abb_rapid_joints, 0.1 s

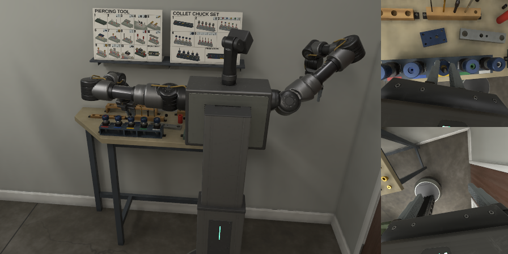R joints -32 131 31 111 -69 28 138, 452 -443 289, 0 0 -100, 0 -100 0, 110. L joints 110 88 -117 107 -58 -3 -86, 458 554 133, 41 -11 -91, -25 -97 0, 23. Torso joints 834. Base. Camera -1379 35 1032, 88 8 -46, 10 -100 1
T_ROB_R: MoveAbsJ [-32.2,131.0,30.8,110.9,-68.7,28.2,138.4], vmax, fine, tool0;
T_ROB_R: g_MoveTo 110.0;
T_ROB_L: MoveAbsJ [109.6,87.6,-116.6,107.4,-58.1,-3.2,-86.1], vmax, fine, tool0;
T_ROB_L: g_MoveTo 23.2;
Set_torso [834.1];
Set_base [0.0,0.0,0.0];

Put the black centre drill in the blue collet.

T_ROB_L: MoveAbsJ [110.6,87.8,-115.5,107.9,-60.2,-2.8,-85.5], vmax, fine, tool0;
Set_base [0.2,0.0,0.0];
